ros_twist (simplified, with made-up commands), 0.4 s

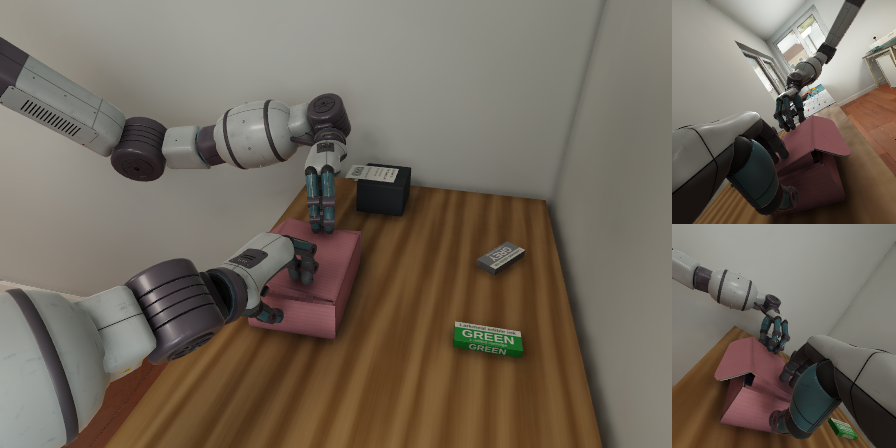R 758 -1 85, 21 45 -87, 37 78 50, 50, tips 22 22 153, 30 93 155, 6 93 155. L 784 212 83, 6 -50 -87, -11 86 -50, 49, tips 21 -23 153, 30 -91 154, 6 -93 155. Base. Camera 889 -540 534, -9 85 -51, 100 9 -1

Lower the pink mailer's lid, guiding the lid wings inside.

right_twist: {linear: {x: 0.040, y: -0.014, z: 0.080}, angular: {x: 0.00, y: 0.00, z: 0.00}}
right_gripper: {position: 0.050}
right_thumb: {thumb_x: 0.000, thumb_y: 0.000, thumb_z: 0.000}
right_index: {index_x: 0.000, index_y: 0.000, index_z: 0.000}
right_middle: {middle_x: 0.000, middle_y: 0.000, middle_z: 0.000}
left_twist: {linear: {x: 0.042, y: 0.000, z: 0.080}, angular: {x: 0.00, y: 0.00, z: 0.00}}
left_gripper: {position: 0.049}
left_thumb: {thumb_x: 0.000, thumb_y: 0.000, thumb_z: 0.000}
left_index: {index_x: -0.003, index_y: -0.002, index_z: 0.000}
left_middle: {middle_x: 0.000, middle_y: 0.000, middle_z: 0.000}
cmd_vel: {linear: {x: 0.000, y: 0.000}, angular: {z: 0.000}}
